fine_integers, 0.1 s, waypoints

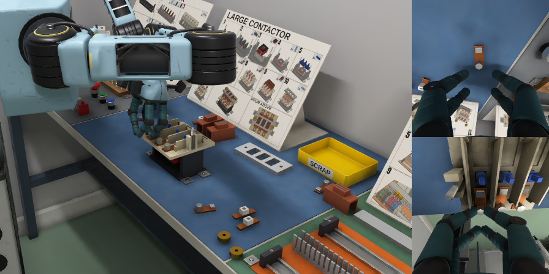R 268 -69 97, -23 -13 -97, 28 -96 6, 8, tips 19 -12 131, 19 13 131, -19 8 129, -19 -6 129. L 355 212 49, 26 17 -95, -53 85 0, 38, tips 19 27 131, 19 -27 131, -19 -27 131, -19 27 131. Base. Camera 9 -1178 681, 31 83 -47, 94 -34 3
26833,-6942,9700,29927,4162,-3716,822,1876,-1184,13113,1857,1258,13102,-1857,806,12864,-1857,-553,12864,35455,21248,4885,-7846,27261,1290,3823,1883,2709,13108,1857,-2734,13099,-1857,-2708,13079,-1857,2746,13132,0,0,0

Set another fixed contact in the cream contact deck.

27012,-7011,9611,30191,4310,-4652,0,1875,-515,12844,1857,353,12722,-1857,501,12750,-1857,-320,12749,35472,21259,4877,-7885,27274,1348,3798,1881,2705,13112,1857,-2758,13101,-1857,-2734,13083,-1857,2648,13043,60,28,2
